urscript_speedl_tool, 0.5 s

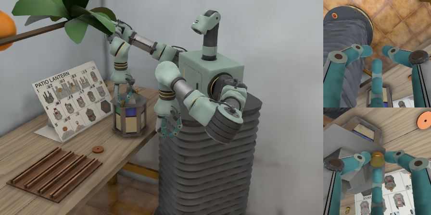R -173 658 1472, 0 100 0, -99 0 -13, 26, tips 0 -20 147, 18 11 147, -19 11 146. L 26 646 1134, 0 100 0, -63 0 -77, 19, tips 0 18 146, 15 -9 146, -14 -9 147. Base. Camera 854, 1 43 90, 100 -1 0

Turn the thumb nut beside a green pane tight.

speedl(in_tool([0.000, -0.001, 0.006, 0.00, 0.00, -0.65]), a=5) # right
rq_move(247) # right
set_thumb([0.000, 0.021, -0.011]) # right
set_index([-0.025, -0.016, -0.016]) # right
set_middle([0.024, -0.014, -0.014]) # right
speedl(in_tool([0.000, 0.000, 0.000, 0.00, 0.00, 0.00]), a=5) # left
rq_move(220) # left
set_thumb([0.000, 0.000, 0.000]) # left
set_index([0.000, 0.000, 0.000]) # left
set_middle([0.000, 0.000, 0.000]) # left
set_base([0.000, 0.000, 0.000])
